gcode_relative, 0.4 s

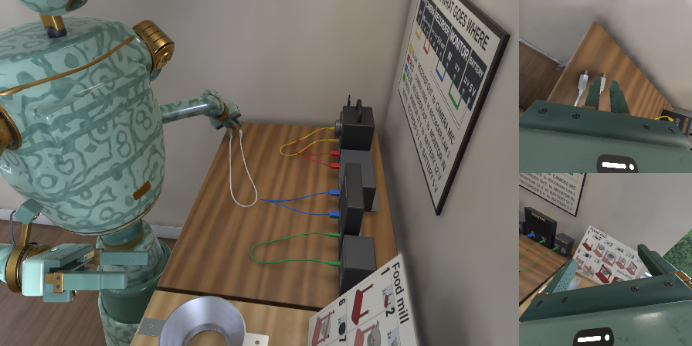R 417 -272 1207, 87 49 -9, 44 -65 62, 110. L 66 591 890, 8 65 -76, 71 50 49, 18. Base. Camera 744 -469 1632, -38 69 -62, 89 46 -3

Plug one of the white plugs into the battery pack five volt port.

T2 G91 G1 X-0.5 Y3.4 Z-22.1 A0.0 B0.0 C-0.4 S17.8
